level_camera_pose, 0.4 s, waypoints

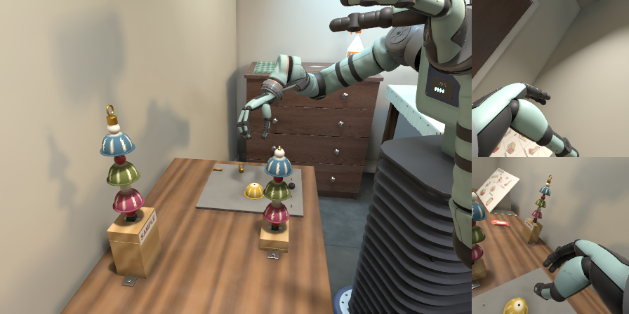R 47 310 741, -1 91 -42, -94 -16 -31, 28, tips 13 19 104, 20 60 105, 5 60 105. L 98 8 306, -98 -1 20, 19 34 92, 81, tips 13 10 103, 18 -89 104, 3 -90 105. Base. Camera 483, -1 45 89, 100 1 0
R512578435499591458406484469028t500500500i500500500m500500500 L525502327402499520519534592081t500500500i500500500m500500500 B500500500

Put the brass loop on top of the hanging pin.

R508585447503596474418487445019t500506499i500496500m500496499 L525502326402499521519534592081
